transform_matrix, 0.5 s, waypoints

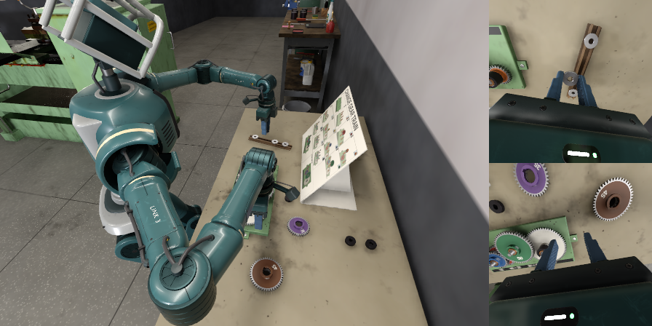R 310 -330 112, 0 0 -100, -52 -85 0, 50. L 535 93 92, 1 0 -100, 73 68 1, 27. Base. Camera 127 -709 687, 26 70 -66, 93 -38 -3
right matrix: 0.854 -0.521 0.002 0.310 -0.521 -0.854 0.000 -0.330 0.002 0.000 -1.000 0.112; gripper: 0.050
left matrix: -0.684 0.729 0.009 0.535 0.729 0.684 0.001 0.093 -0.005 0.007 -1.000 0.092; gripper: 0.027
base: 0.000 0.000 0.000

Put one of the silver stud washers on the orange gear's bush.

right matrix: 0.854 -0.521 0.002 0.310 -0.521 -0.854 0.000 -0.330 0.001 -0.001 -1.000 0.111
left matrix: -0.674 0.738 -0.001 0.477 0.738 0.674 0.001 -0.021 0.001 0.000 -1.000 0.101; gripper: 0.000
